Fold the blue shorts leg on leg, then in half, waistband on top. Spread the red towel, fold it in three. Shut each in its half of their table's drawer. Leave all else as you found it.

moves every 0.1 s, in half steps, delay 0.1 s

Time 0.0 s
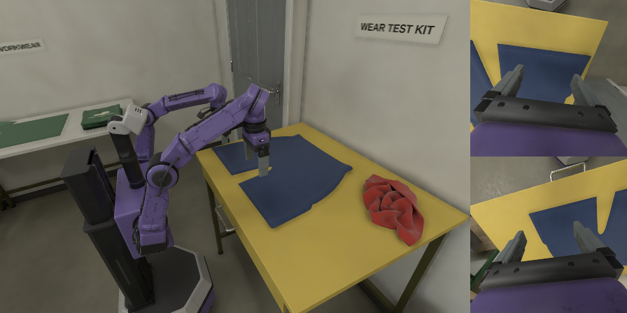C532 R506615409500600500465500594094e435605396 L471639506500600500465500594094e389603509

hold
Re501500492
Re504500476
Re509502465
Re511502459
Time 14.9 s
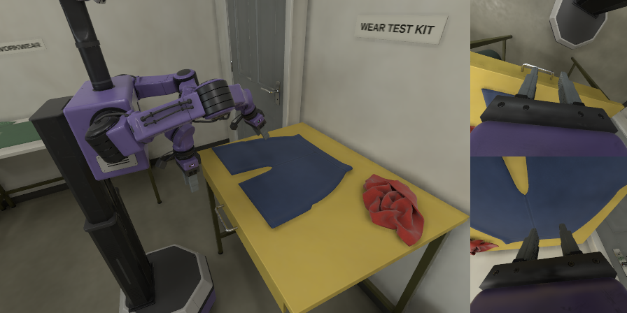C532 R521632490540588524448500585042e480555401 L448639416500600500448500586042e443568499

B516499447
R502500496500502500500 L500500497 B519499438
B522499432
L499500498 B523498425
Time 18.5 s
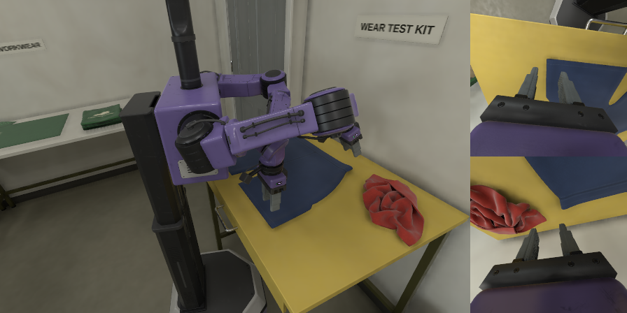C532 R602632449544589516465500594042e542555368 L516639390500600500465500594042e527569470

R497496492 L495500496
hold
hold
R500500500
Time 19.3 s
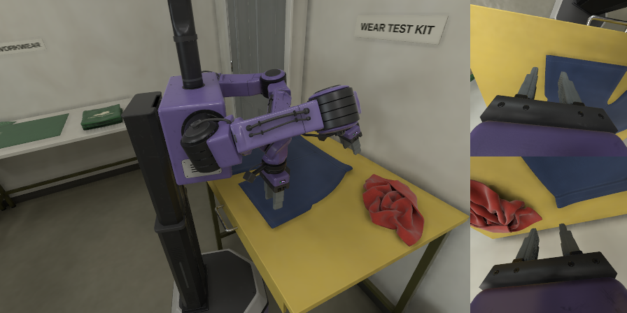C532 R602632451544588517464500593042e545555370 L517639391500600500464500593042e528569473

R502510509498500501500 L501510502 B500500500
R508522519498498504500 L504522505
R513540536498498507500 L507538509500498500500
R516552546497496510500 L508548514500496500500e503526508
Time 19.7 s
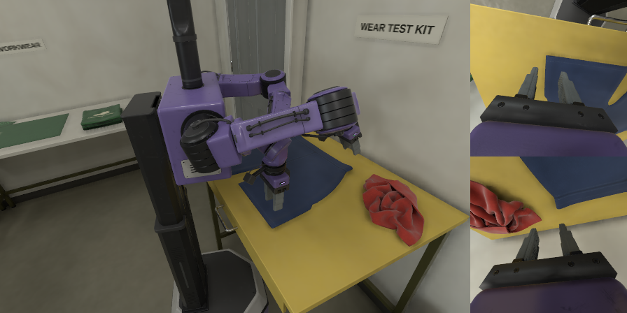C532 R603633452543589517464500593042e545556372 L517641391500600500464500593042e528569473

R518560552496496511500 L509556515
R519562551496496511500 L509558515500496500500
R518566546494496512500 L510560513500496500500e501534512
R518570539494496512500 L507560509499496498500e500536510
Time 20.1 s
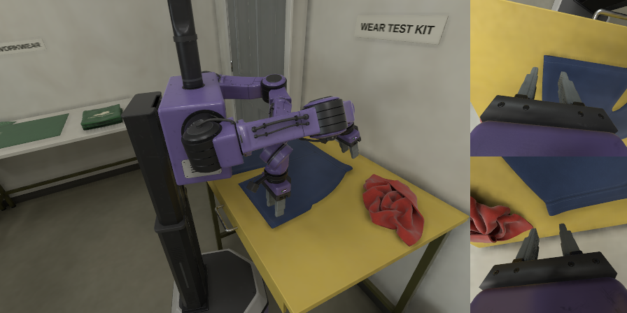C532 R606644461536592515461500592042e546565383 L519651394500600501462499592042e528574474

R516576531496496511500 L506560508e498538501
R516576523496498508500 L504558505500498500500e497532500
R512568516 L502546503e497526500
R509552508498500504500 L501534502
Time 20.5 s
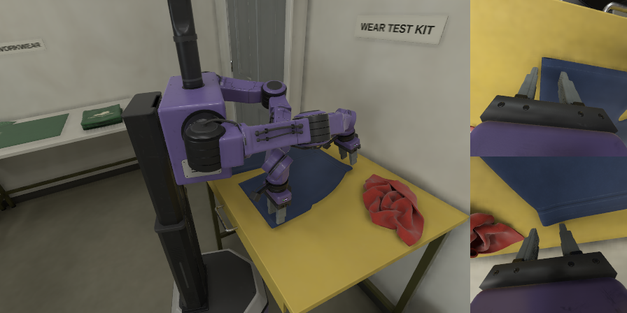C532 R609657466529595513460500592042e543578396 L520661395500600500460500592042e528580474

R505532504 L500518500
R501514502
hold
L500500500
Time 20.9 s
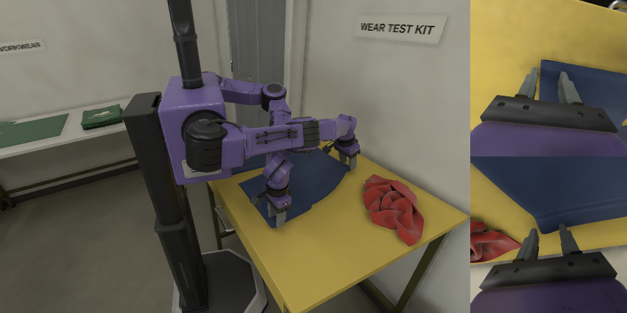C532 R610663467528595512460500592042e539585402 L520664395500600500460500592042e528582474

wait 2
L500502500
L500504500
L500506500
L500506500
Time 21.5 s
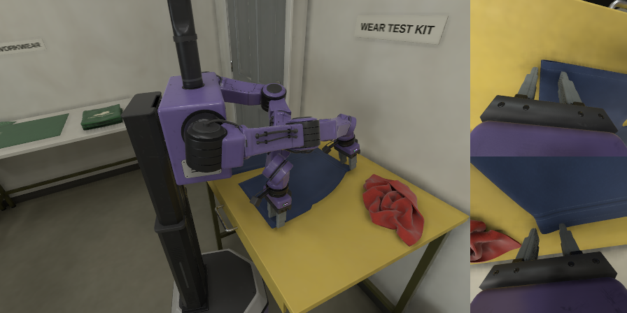C532 R610662467528595512460500592042e539585402 L520665395500600500460500592042e528583474

L500506500
L500506500
L499506498
L497506500
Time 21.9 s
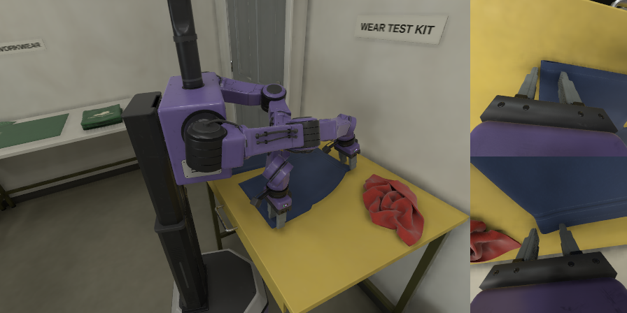C532 R610662467528595512460500592042e539585402 L520666395500600500460500592042e528583474

L497506500
L500506500
L500506500
L500506500
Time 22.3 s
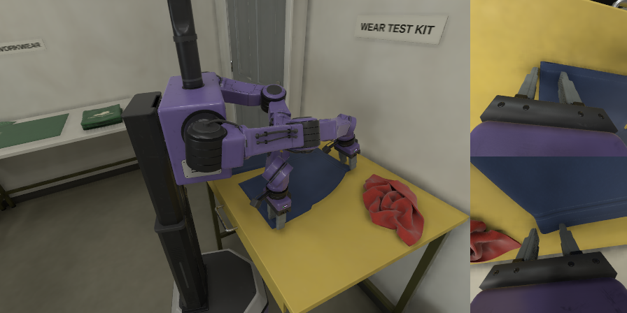C532 R610662467528595512460500592042e539585402 L520667395500600500460500592042e528583473

L500506500
L500506500499500498495
L500506503
L498504504500500500493
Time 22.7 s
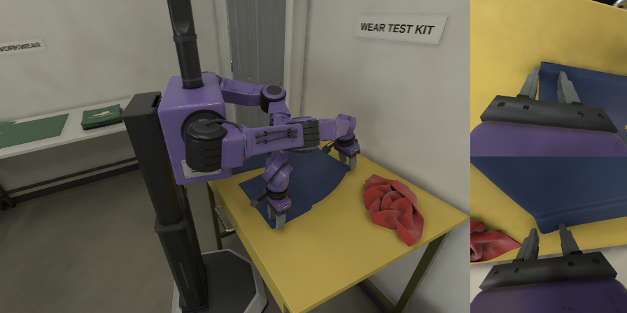C532 R610662467528595512460500592042e539585402 L520667395500600500460500592037e527584473

L499504506500500500500
L499506506500500500494
L498506507
L496504508500500500494
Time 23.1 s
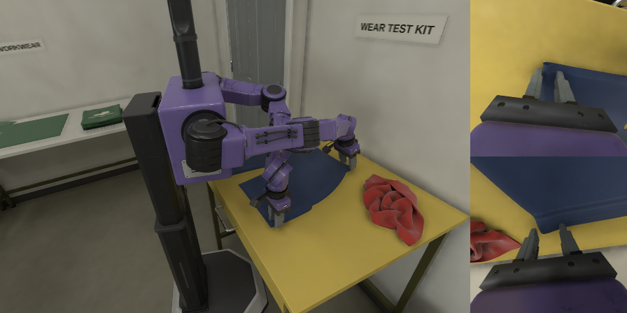C532 R610662467528595512460500592042e539585402 L520667396500600500460500592027e528583474

L496504508
L498506507500500500493
L498506507
L499506508500500500493
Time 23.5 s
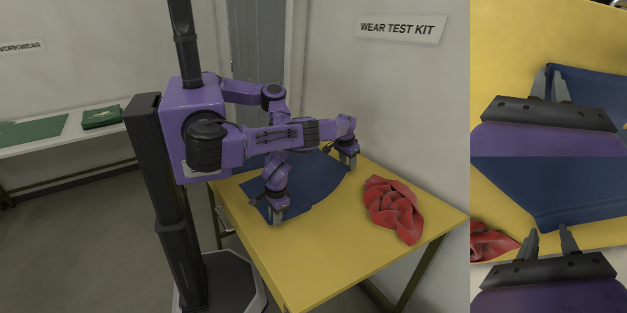C532 R610662467528595512460500592042e539585402 L519667397500600500460500592017e528583475

L497504510
L499504508500500500496
L498506507
L498506507
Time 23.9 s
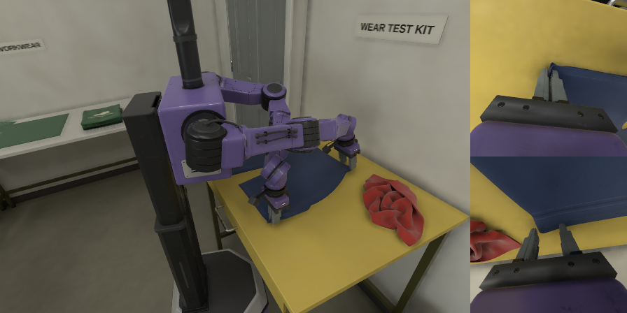C532 R610662467528595512460500592042e539585402 L519667398500600500460500592008e528583476

L498504507
L498504507
hold
hold
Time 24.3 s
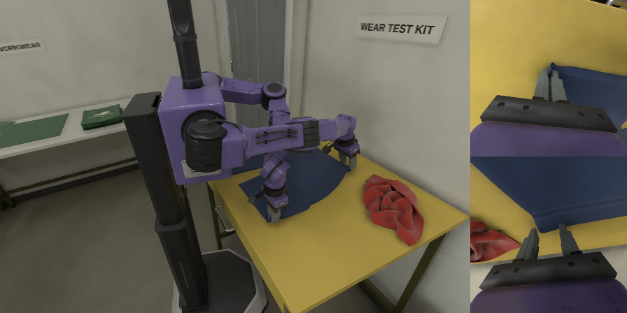C532 R610662467528595512460500592042e539585402 L519667398500600500460500592008e528582476

L500506503
hold
L500504503
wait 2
R500502500
R500504500
R500508500
R500508500
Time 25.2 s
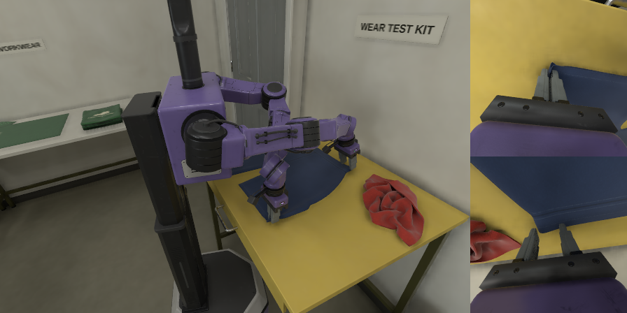C532 R610663467528595512460500592042e539585402 L518667399500600500460500592008e528582476

R500510500
R500510500
R500510500
R500510500
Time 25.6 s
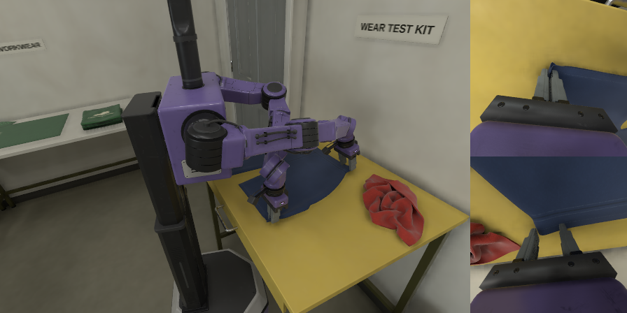C532 R610664467528595512460500592042e538587403 L518667399500600500460500592008e528582476

R500508500
R500508500
R500508500
R500508500
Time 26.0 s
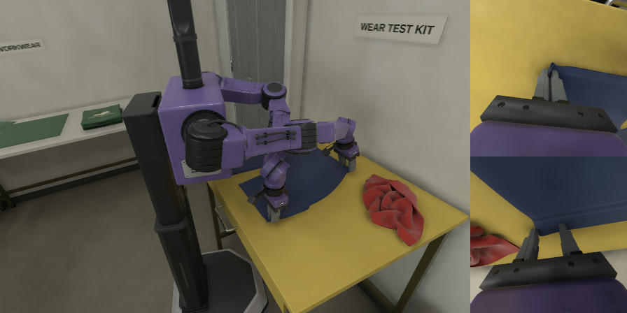C532 R610666467528595512460500592042e538588404 L518667399500600500460500592008e528582476

R500510500
R500510500
hold
R500508500
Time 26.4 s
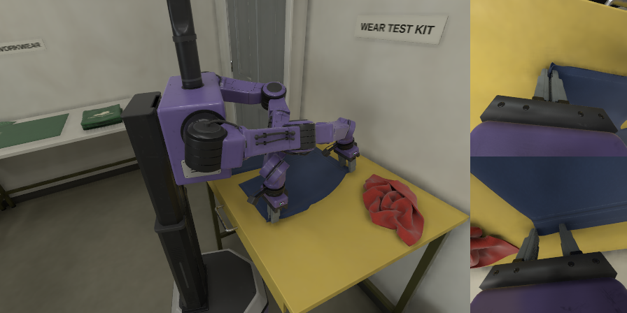C532 R610666467528595513460500592042e537588405 L518667399500600500460500592008e528582476

R500508500499500498495
R500508503
R500508503499500498494
R498508504
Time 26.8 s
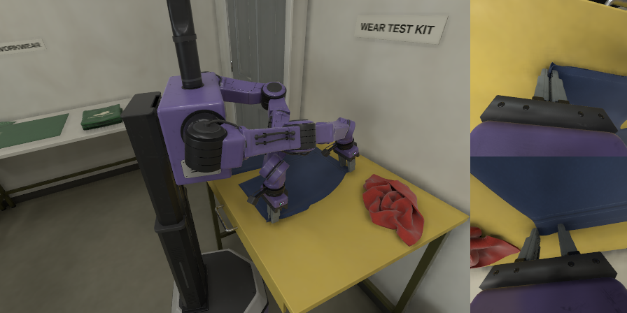C532 R610666467529595513460500592037e537588404 L518667399500600500460500592008e528582476

R498508504498500501495
R498508507
R498508507498500501494e488498514
hold
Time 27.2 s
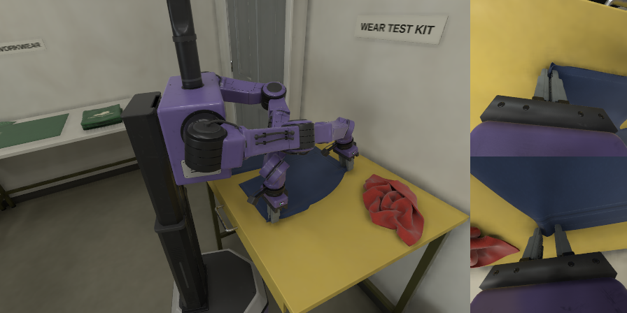C532 R609666468528595513460500592026e537589406 L518667399500600500460500592008e528582476

R496508505500500500495
R496508505 L501504502500500500495
R496508505500500500494e494500515
R501502502e498502501 L501500502
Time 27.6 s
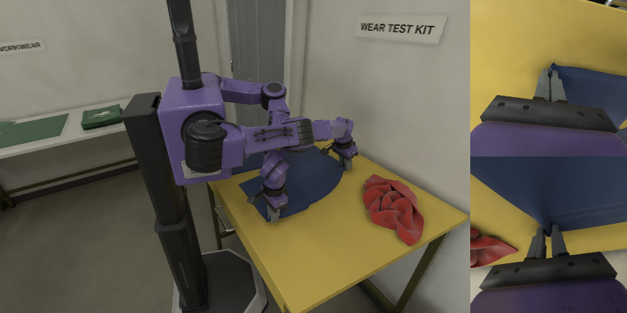C532 R609666469528595513460500592016e536588407 L518667399500600500460500592006e529582476

hold
hold
R502502499
L502502499
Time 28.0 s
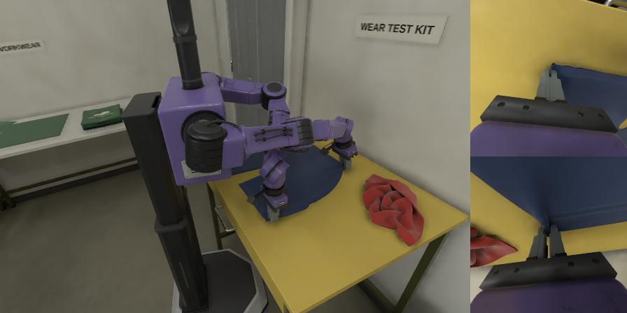C532 R609666469528595512460500592011e536588407 L518667399500600500460500592003e529582477

R502502499500500500494
R502504499500500500495
hold
R500502500
